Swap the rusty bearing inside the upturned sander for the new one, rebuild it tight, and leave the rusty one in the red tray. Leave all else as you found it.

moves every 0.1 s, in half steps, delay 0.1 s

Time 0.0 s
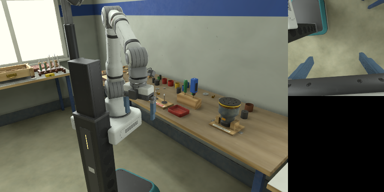C523 R490599430500600500584500445110e461508512

hold
B500500496
B500500485
B500500469
B500500451
R497500499 B500501434
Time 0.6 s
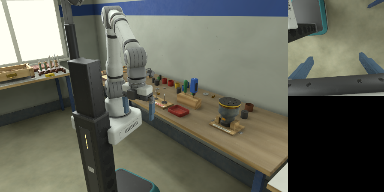C523 R487599428500600500582500442110e461508511

B500501419
B500502409
B500504401
R498500501 B500505398
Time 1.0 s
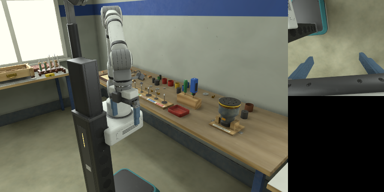C523 R472599421500600500571500429110e460508507

B499507399
B500509404
B500510418
B500513432
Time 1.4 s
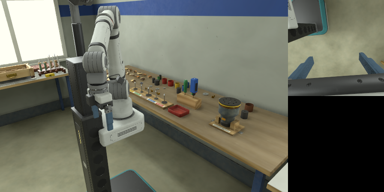C523 R451599416500600500554500416110e458508503

R500500500 B500515449
R500500500 B501515467
R504500501
hold
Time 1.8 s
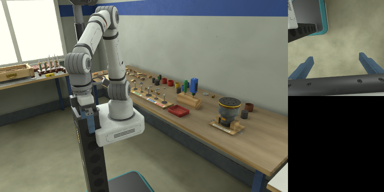C523 R442599415500600500546500411110e457508502

hold
hold
hold
hold
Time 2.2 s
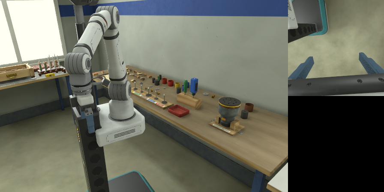C523 R442599416500600500545500411110e457508502

R502500499
hold
hold
B500500500
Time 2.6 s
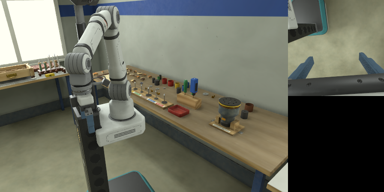C523 R442599415500600500545500411110e457508502

B505500500
B515500500
B527500501
B535499497
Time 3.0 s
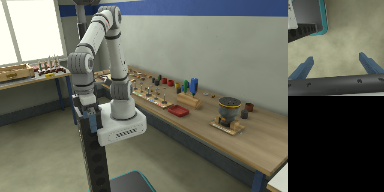C523 R446600418500600500546500411110e464508505

B535499496
B528499496
B515499496
hold
